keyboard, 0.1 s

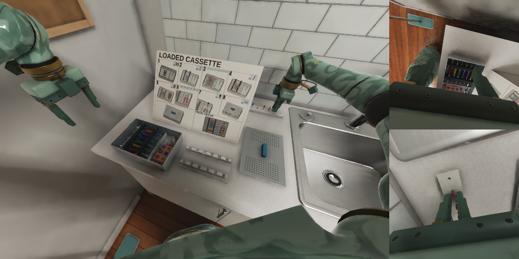R 399 424 494, 1 100 -1, -37 0 -93, 13. L -346 275 300, -1 100 -1, 37 1 93, 78. Base. Head -13 50. Camera 466, 0 77 64, 100 0 0

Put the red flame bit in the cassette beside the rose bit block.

R> d1 f1
